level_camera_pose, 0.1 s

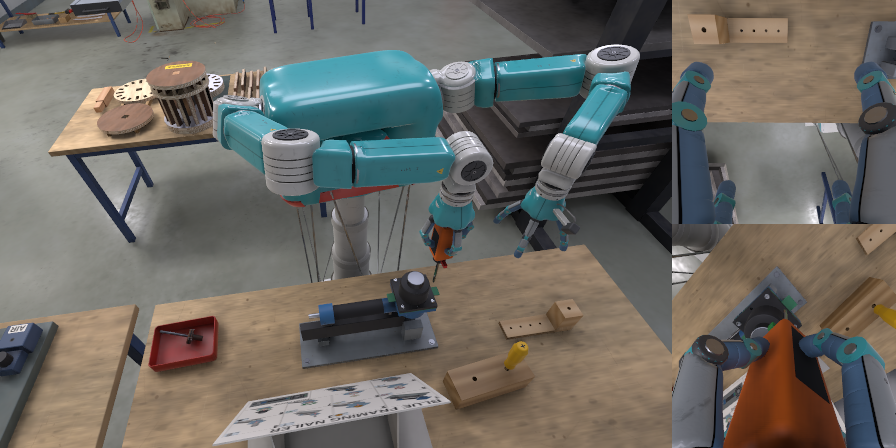R 198 591 495, 0 100 0, 19 0 -98, 35, tips 0 -24 122, 24 0 122, 0 25 122, -24 0 122. L 411 639 551, 1 100 0, -60 0 -80, 126, tips 0 73 123, 73 0 123, 0 -73 123, -73 0 123. Base. Camera 962, -4 73 68, 100 5 0
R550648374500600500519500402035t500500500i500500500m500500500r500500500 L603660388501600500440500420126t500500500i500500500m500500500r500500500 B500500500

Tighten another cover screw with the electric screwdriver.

R549648367500600500535500406020t500532479i457496465m501459469r541496469
